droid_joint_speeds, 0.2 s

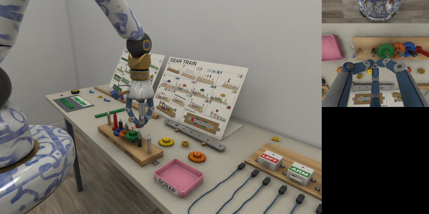R joints 24 22 19 121 -11 39 -56, 436 -47 113, -1 0 -100, 51 86 0, 9, tips 0 -12 145, 11 6 145, -11 6 145. Torso joints 536. Base. Camera 65 -557 415, 62 69 -37, 74 -67 1

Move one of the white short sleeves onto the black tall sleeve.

[0.03, 0.10, -0.04, -0.03, -0.04, -0.07, -0.04, 1.00, 0.000, 0.000, 0.000, 0.000, 0.000, 0.000, 0.000, 0.000, 0.000, 0.000, 0.000, 0.000, 0.00]
